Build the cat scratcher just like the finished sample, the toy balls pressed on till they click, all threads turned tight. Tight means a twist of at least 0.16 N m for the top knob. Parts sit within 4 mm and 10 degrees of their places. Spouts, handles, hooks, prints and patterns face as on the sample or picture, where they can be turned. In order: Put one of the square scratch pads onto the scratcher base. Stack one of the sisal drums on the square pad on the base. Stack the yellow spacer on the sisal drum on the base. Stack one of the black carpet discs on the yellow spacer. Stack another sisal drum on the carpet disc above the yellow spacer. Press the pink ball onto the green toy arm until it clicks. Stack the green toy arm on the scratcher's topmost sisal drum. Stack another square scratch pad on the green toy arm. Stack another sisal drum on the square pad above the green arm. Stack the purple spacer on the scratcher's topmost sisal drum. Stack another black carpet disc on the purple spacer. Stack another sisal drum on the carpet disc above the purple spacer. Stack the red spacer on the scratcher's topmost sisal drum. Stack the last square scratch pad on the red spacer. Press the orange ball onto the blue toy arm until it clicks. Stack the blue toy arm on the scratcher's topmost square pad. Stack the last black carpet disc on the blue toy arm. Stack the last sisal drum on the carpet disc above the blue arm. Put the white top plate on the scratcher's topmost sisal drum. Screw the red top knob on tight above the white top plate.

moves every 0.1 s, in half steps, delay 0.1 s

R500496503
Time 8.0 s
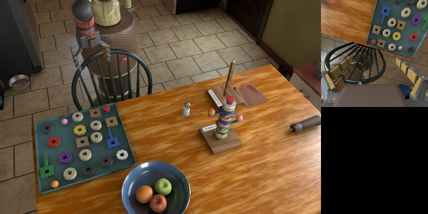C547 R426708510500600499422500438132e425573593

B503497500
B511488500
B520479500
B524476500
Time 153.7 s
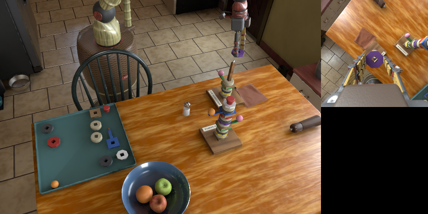C547 R599698530516598492457500410057e493620583

R493508502
R489522503501500499500
R486536504
R486542504503498500500
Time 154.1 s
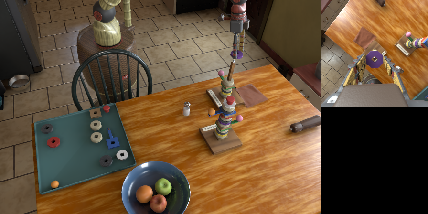C547 R598702530517598492457500410057e493620583

R490542502
R494538500501500499500
R496532502
R497526500
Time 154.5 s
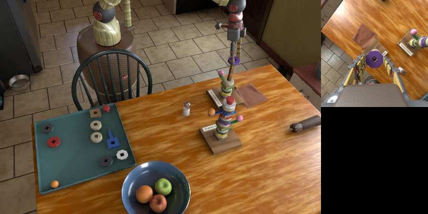C547 R597712531517598494457502410057e493621582

R497534500
R497552500
R497570500
R497578500
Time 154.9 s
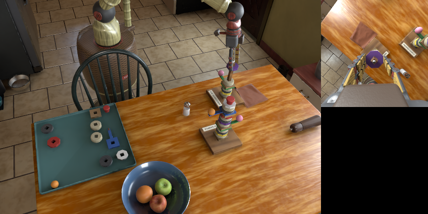C547 R597722531517598494457502410057e494624581

R497580500
R496572499
R494550500
R496530502499500499515
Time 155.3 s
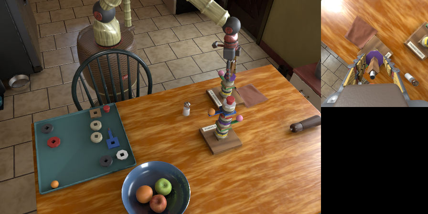C547 R597739531517598494457502410057e498630580

R497510500
R497500500500500500500
hold
hold
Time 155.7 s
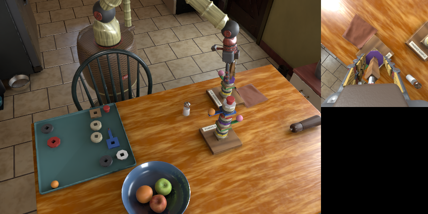C547 R597742531517598493457501410061e498631579

hold
hold
hold
hold
R488488505
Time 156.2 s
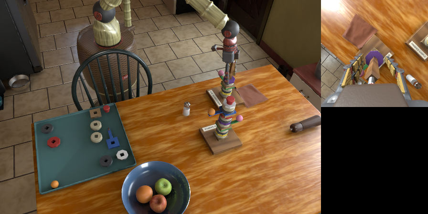C547 R597742531517598494457501410072e498631579

R477478511
R456460519
R436450526500500500497
R416454519
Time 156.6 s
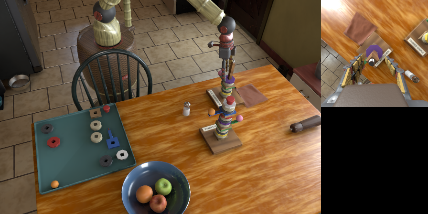C547 R589735534517598493457501410072e491622583

R401470505
R396492487
R395504473
R394512469
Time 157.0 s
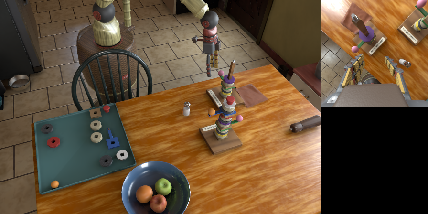C547 R570732533518598493457501410069e479614585

R394510472
R394510472
R394510472500498503500
R395510470
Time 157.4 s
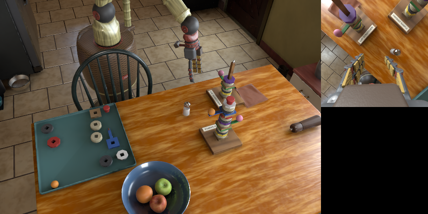C547 R544736526517598494458502409069e464607585

R395510470
R395510470
R394510472
R392510470500498500500
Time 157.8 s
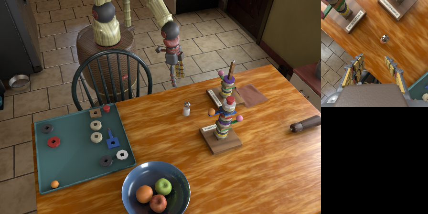C547 R524738520517598494458502409069e457605584

R394510469
R395510470
R397510471
R395510470
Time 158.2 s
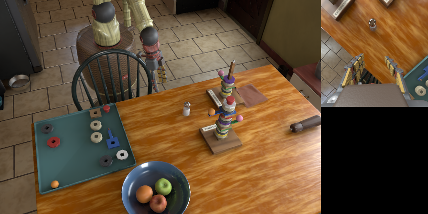C547 R498741512518598494459502409069e445603583

R395510470
R395510470499498501500
R395512470
R395512470
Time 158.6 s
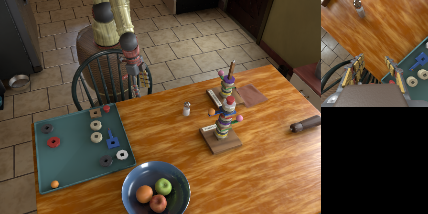C547 R475744506518598494460502408069e436604581

R395510470
R395510470
R396510469499498504500
R396510469
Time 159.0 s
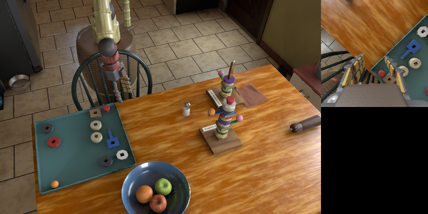C547 R453747499518598494461501408069e429605577

R395510470
R395512470499500501500
R395512470
R397510471
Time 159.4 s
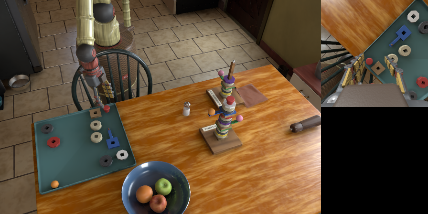C547 R430750492518598494462501408069e420608571

R398510470
R398510470
R396510469
R395510470497498503500
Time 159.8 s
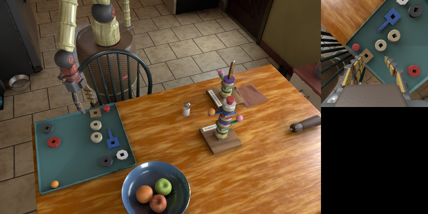C547 R407753486517598494462501408069e410613564

R397510471
R398510470
R396510469
R398516470
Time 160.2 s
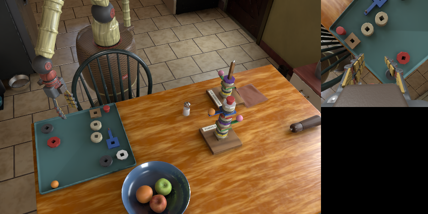C547 R387756480517598494462500407069e402617559

R399520471
R408526474
R421528477499500501500
R445522486
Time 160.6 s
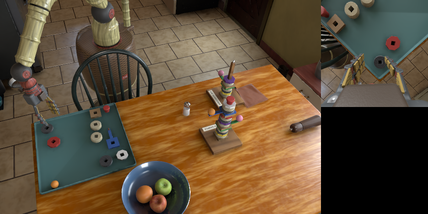C547 R364762473517598494463501407069e388628551

R467514492
R487504496
hold
hold
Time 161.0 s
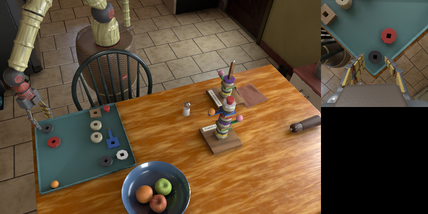C547 R359765472517598494463500407069e385631549

R500496503
hold
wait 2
R503496503
hold
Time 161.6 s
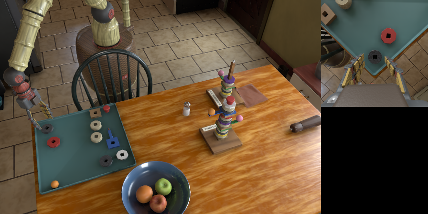C547 R359765472516598493463500407069e385631549

R502496504
hold
hold
R499508501
R497522500500498500500
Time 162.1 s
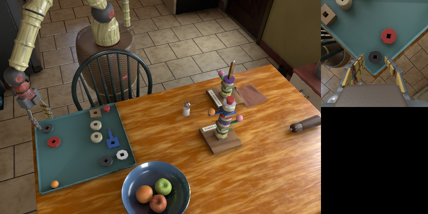C547 R360765472516598493463500407069e385631549

R497534500
R500536500500500500460
R500534503500500500460
R500524503499500501460
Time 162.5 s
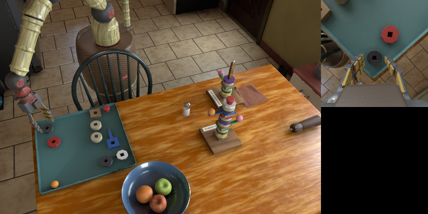C547 R359773471517598494463501407069e384636546

R500510503
hold
R501496501499500499460
R501496501499500499460
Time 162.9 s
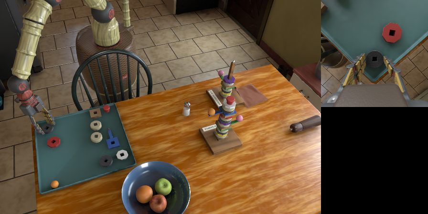C547 R359775471516599494463500407058e383637546

R500496503500500500490
R500498503500500500490
R500496503500500500490
hold
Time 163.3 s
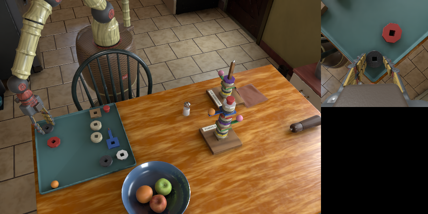C547 R359775471516598494463500407057e383637546

hold
R501484501
R501466501
R503438503
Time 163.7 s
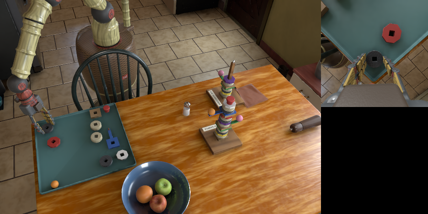C547 R359774471516598494463500407057e384636546

R509416505500502500500
R527404508500504500500
R550408516500504500500
R573426520500506500500
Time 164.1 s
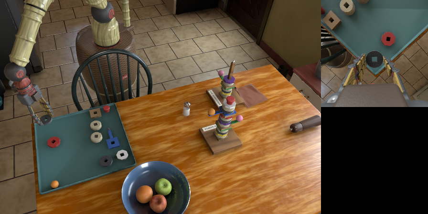C547 R363756472516598493461499408057e388626552

R592444524501508499500
R600460526501510499500
R603468529501512499500
R603470529501512499500
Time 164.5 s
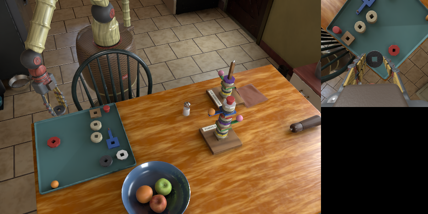C547 R386745478515599492454499411057e403613563

R605470527501510499500
R605470527500510497500
R606470528500512497500
R605470527501512499500
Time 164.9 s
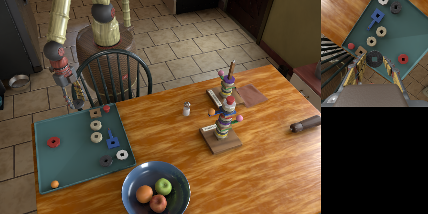C547 R406740483514598490447499415057e411608570

R605470527501512499500
R605470527501512499500
R605470527500512497500
R605470527500512497500
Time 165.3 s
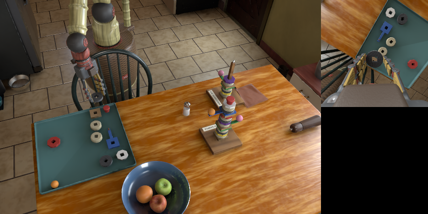C547 R432733489513599489438500421057e422602580

R605470527501512499500
R605470527501510499500
R605468527500510497500
R606470528500512497500
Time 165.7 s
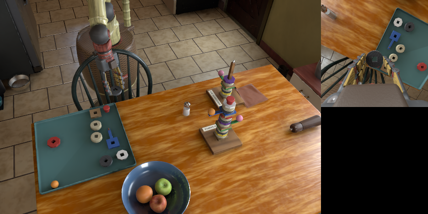C547 R455727495513598488432500427057e429599587

R605470527499512499500
R606470526500512500500
R606468526501512499500
R605470524500512497500
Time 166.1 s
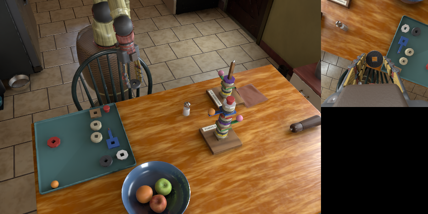C547 R476722500511598487426499433057e433597591

R603470526500510497500
R605470527500510497500
R605470524501512499500
R603470526501512499500
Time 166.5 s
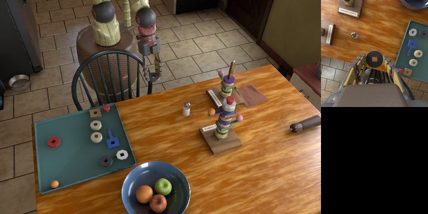C547 R499716506510598485420499440057e439597592

R605470524500512497500
R603470526500512497500
R603470526500512497500
R602470524500510497500
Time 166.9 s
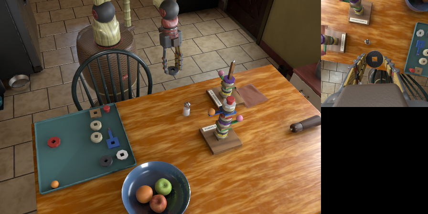C547 R522710511509598484415500447057e448598591

R600470526501510499500
R602470524501512499500
R602472524500512497500
R602474524499512499500
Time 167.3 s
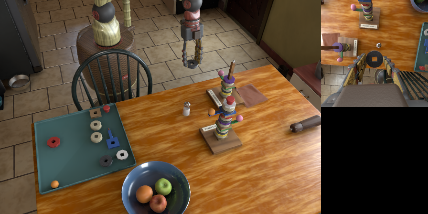C547 R545704517508598484411500455057e459601589

R600476526499512499500
R603480526500510497500
R603482526500508497500
R603486526500508497500
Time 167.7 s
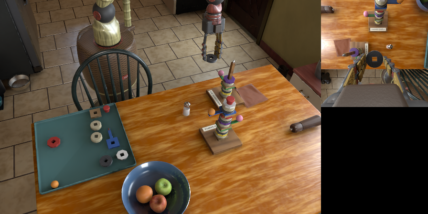C547 R571699523506598483407500464057e478609587

R603488526500506497500
R596492525
R585494522500502500500
R559496515
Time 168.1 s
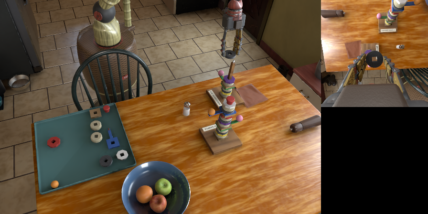C547 R591698528506598483406500467057e490617585

R534496510500500497500
R513494504
hold
hold
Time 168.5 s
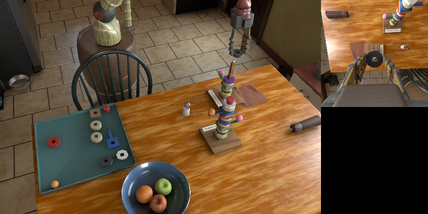C547 R599698530506598483406500467057e497623585

hold
hold
hold
R494496500
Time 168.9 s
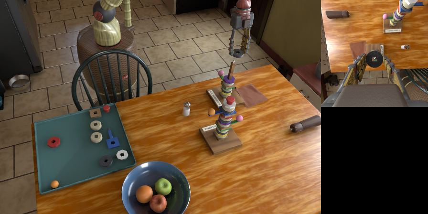C547 R599698530507598483406501467057e497623585

R493496499
R493496499
hold
hold
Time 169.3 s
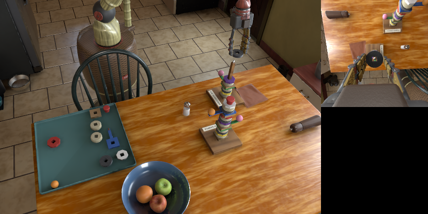C547 R598698529507598483406501467057e497623584

hold
R496508504
R493520507
R492534512499502501500
R492540512
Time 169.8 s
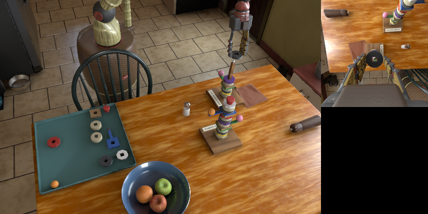C547 R598702530506598483406500467057e497623585

R493544507
R496538502
R496530499
R496524499
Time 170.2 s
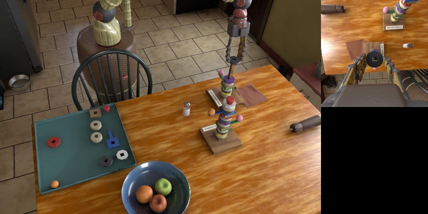C547 R598711532506598482405500468057e498624585

R496530502
R496544502500500500500
R497562500
R497572500
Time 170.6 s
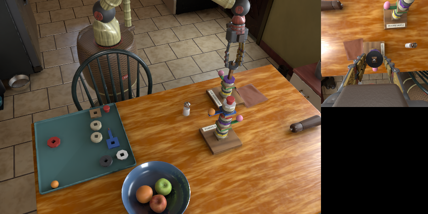C547 R597722532505598483405499468057e500628584

R497574500
R497564500
R494548500
R496528502500500500516
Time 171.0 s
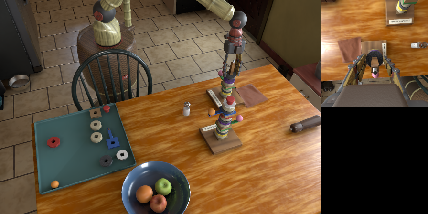C547 R597736531505598483405499468057e502632583

R497508500
R496498502
hold
hold
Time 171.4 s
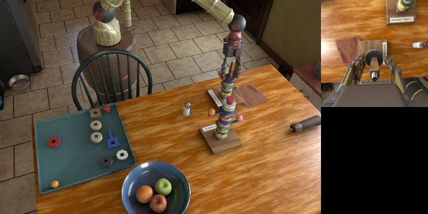C547 R597739532505598483405499468067e503633583

hold
hold
hold
R493488510
R490478523
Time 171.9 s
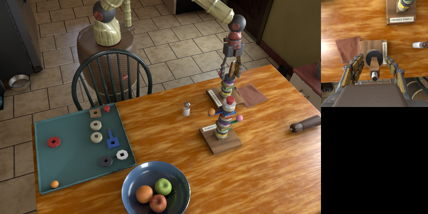C547 R597739532505598483405499468073e503633583

R481460545
R469450558500500500492
R444456538
R418476504
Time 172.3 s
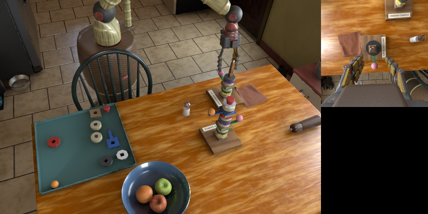C547 R590730542506598482405500468073e495622590

R404498472501498501500
R401510454501496501500
R401516449501496501500
R401516451500496500500
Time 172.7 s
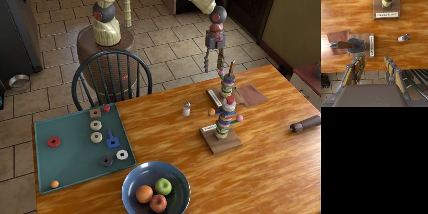C547 R570732533506598483406500465065e482615588

R401514451500496500500
R401514451500496500500
R402514450501496501500
R401516449500496503500
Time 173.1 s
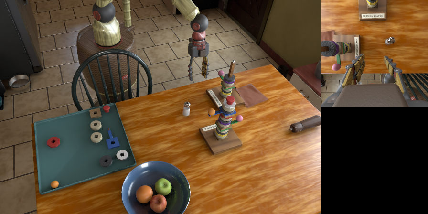C547 R549736522507598484407501462065e471610584

R401516449499494501500
R401514451499494501500
R401514451499496501500
R401514451500496500500
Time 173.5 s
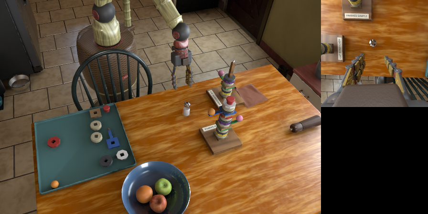C547 R527740511508598484409500458065e462608581

R401516451500496500500
R402514450499496501500
R402516450499494501500
R402516450499494501500
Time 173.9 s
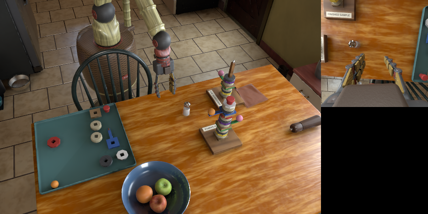C547 R509744501508598484410501456065e455608577

R402516450500496503500
R402514450500496500500
R402514450500496500500
R402514450499496501500
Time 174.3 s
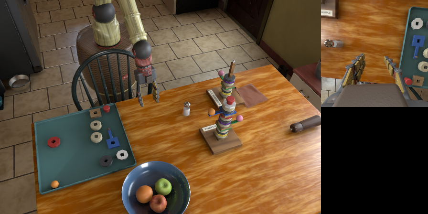C547 R485748489509598485413501452065e445609570

R402516450499496501500
R402516450499496501500
R404516451499494501500
R404514451499494501500
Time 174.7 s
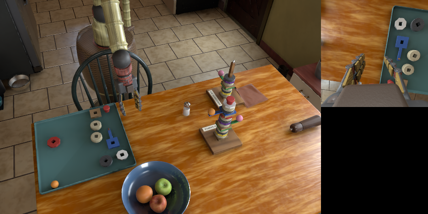C547 R466752479510598485414501449065e439612564

R404514451499496501500
R404516451499496501500
R407520451499496501500
R408524452499496501500
